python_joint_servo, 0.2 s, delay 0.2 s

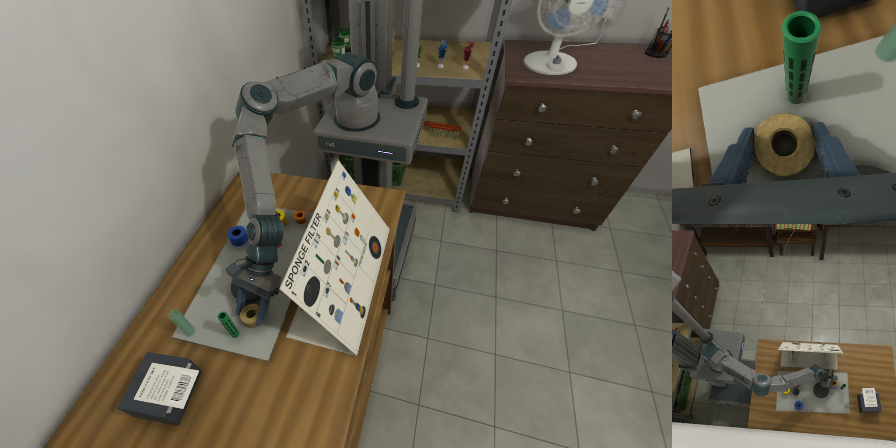R joints 31 77 57 72 77 -40 64, 825 -46 33, 60 -10 -79, -14 -99 2, 54. Torso joints 552. Base. Camera 1116 361 824, -60 -28 -75, -33 94 -9
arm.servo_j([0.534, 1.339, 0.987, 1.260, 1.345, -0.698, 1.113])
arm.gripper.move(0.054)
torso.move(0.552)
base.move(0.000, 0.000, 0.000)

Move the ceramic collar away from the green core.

arm.servo_j([0.545, 1.314, 0.998, 1.271, 1.372, -0.708, 1.093])
arm.gripper.move(0.049)
base.move(0.000, 0.000, 0.001)
